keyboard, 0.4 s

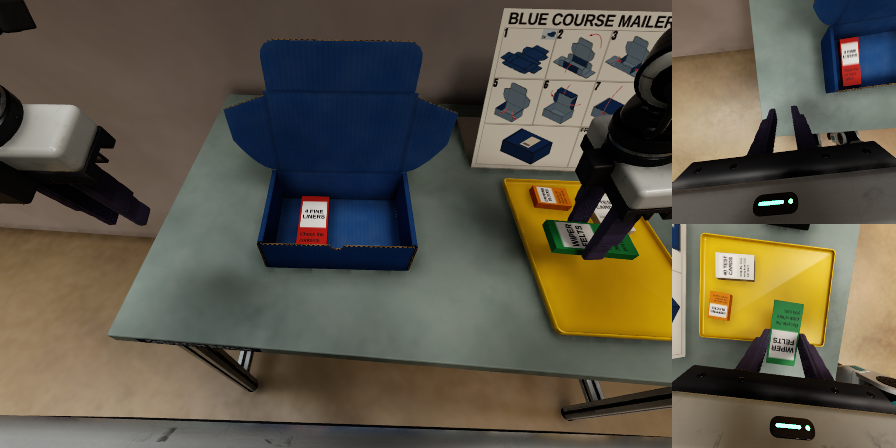R 373 382 259, 26 96 -3, -11 0 -99, 52. L -264 303 239, 1 97 26, 100 0 -2, 28. Base. Head 2 54. Camera 496, 0 81 59, 100 0 0

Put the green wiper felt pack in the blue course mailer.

R> a97 r7 w21 q37 x10
